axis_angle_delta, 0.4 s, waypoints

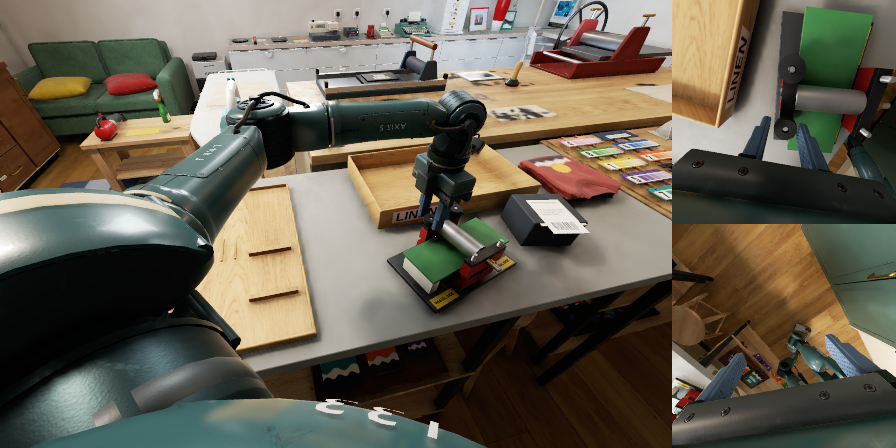R 319 -362 1094, -2 0 -100, -85 -53 1, 110. L 548 198 950, 1 -1 -100, -44 -90 0, 37. Base. Head 41 42. Camera 92 55 1326, 56 49 -67, 66 -75 0

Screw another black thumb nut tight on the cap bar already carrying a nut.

right position: 0.0 0.0 0.0
left position: 0.0 0.0 0.0; rotation: -0.01 0.01 1.00 49.1
